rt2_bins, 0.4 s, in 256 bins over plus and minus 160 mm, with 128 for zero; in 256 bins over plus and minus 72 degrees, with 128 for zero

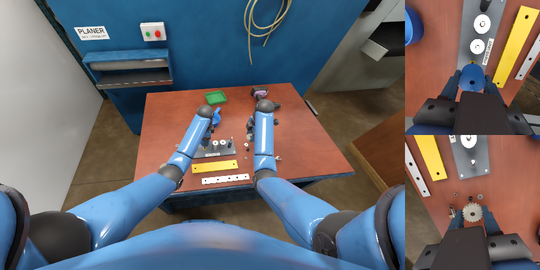R 580 -276 147, -1 0 -100, 99 11 -1, 44. L 571 -15 123, 0 0 -100, -99 -11 0, 54. Base. Head 0 55. Camera 102 -1 845, 57 0 -82, 0 -100 0

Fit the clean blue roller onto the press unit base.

0 128 128 128 128 128 128 162 129 128 105 128 128 128 133 128 128 128 128 128
